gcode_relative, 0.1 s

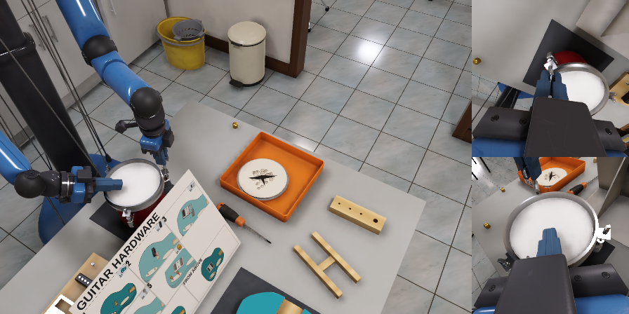R 583 79 154, 26 86 -43, 96 -29 0, 0. L 605 219 192, 0 0 -100, 65 -76 0, 8. Base. Camera 1343 8 1100, -53 33 -78, 57 82 -3

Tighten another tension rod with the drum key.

T1 G91 G1 X0.0 Y0.0 Z0.0 A0.0 B0.0 C0.0 S0.4
T2 G91 G1 X0.0 Y0.2 Z0.5 A0.0 B0.0 C0.0 S0.2
